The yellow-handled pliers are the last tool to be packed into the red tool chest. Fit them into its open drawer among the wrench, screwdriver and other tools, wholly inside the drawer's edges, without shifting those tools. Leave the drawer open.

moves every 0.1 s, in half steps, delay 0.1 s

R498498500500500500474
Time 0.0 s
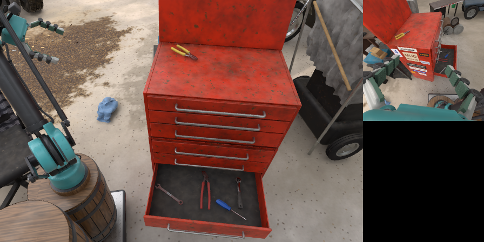C547 R399608438581553524507533406116

R505500505
R515504514
R521504517500502502500
R522504520
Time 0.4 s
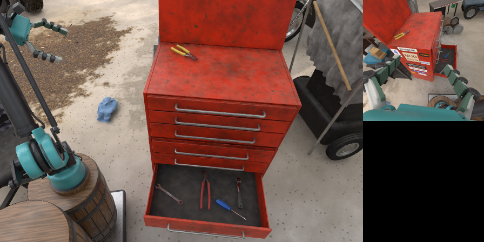C547 R402609441581554523506532406108

R523504522500500502500
R525502523499502504500
R523502522499502504500
R523504522499502504500
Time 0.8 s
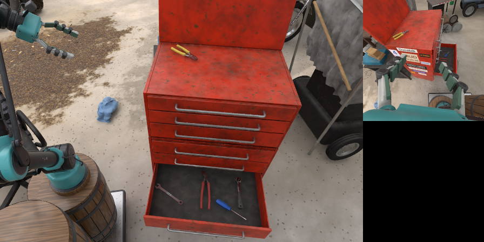C547 R407610446580556521503531405090

R524506520498506510500
R521504517493514521500
R521504517491520529500
R532508530491520529500
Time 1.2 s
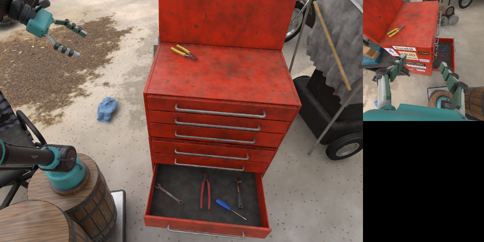C547 R413612451572569510489525404090

R554514548490518524500
R569518562491516520500
R577520566492514515500
R578520568493512511500
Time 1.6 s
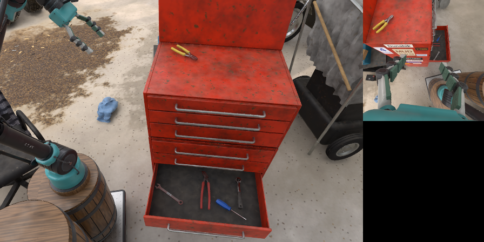C547 R426616463560580496474515405090

R580520569496510509500
R580522569496508509500
R578522568496506507500
R576522568498506508500
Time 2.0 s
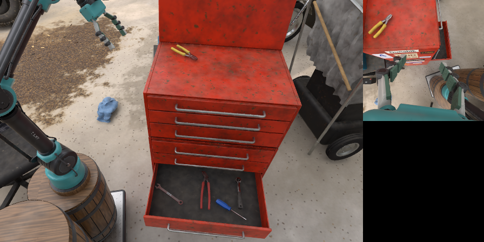C547 R444621479554584489466509406090

R577522566499506506500
R579522566497504505500
R579524566497504505500
R579524566497506503500
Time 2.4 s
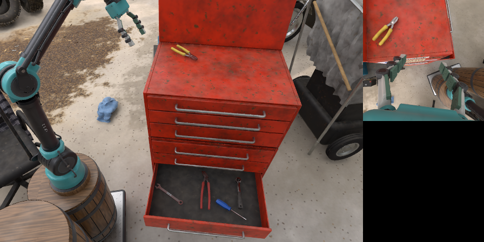C547 R459626493549586485462505407090

R579526566497504503500
R577526564499504504500
R578528560499504504500
R576530559499504504500
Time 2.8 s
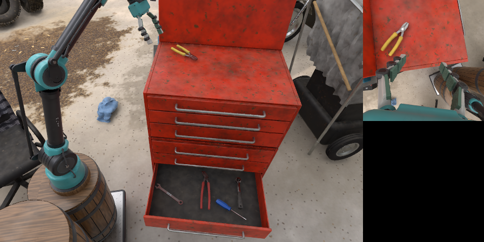C547 R477633508545587481459502409090

R573534555
R566532543498502500500
R549528528498500500500
R531522516
